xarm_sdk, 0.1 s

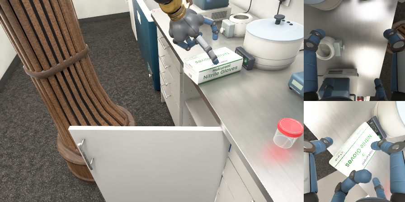R 716 130 1029, 30 44 -85, 82 -57 0, 168, tips 0 -87 179, 72 0 179, 0 100 179, 26 0 114. L 652 469 1151, 0 0 -100, 0 -100 0, 195, tips 0 110 179, 110 0 179, 0 -110 179, -110 0 179. Camera 994 -586 1422, -46 60 -65, 83 55 -8
right.set_servo_cartesian([716.5, 130.4, 1029.1, -179.7, -32.1, 55.1])
right.set_gripper_position(729)
right.move_thumb(0.0, -87.3, 178.7)
right.move_index(71.6, 0.3, 179.2)
right.move_middle(0.0, 99.8, 179.3)
right.move_ring(25.8, 0.1, 113.8)
left.set_servo_cartesian([652.2, 469.0, 1151.2, -180.0, 0.1, 0.0])
left.set_gripper_position(850)
left.move_thumb(0.0, 109.7, 178.9)
left.move_index(109.7, 0.0, 178.9)
left.move_middle(0.0, -109.8, 178.8)
left.move_ring(-109.9, 0.0, 178.8)

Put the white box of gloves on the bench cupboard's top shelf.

right.set_servo_cartesian([721.6, 134.2, 1016.3, -179.8, -32.1, 55.1])
right.set_gripper_position(727)
right.move_thumb(0.0, -87.7, 179.1)
right.move_index(71.7, 0.3, 179.2)
right.move_middle(0.0, 99.7, 179.4)
right.move_ring(25.9, 0.1, 113.5)
left.set_servo_cartesian([652.1, 469.3, 1151.1, -180.0, 0.0, 0.0])
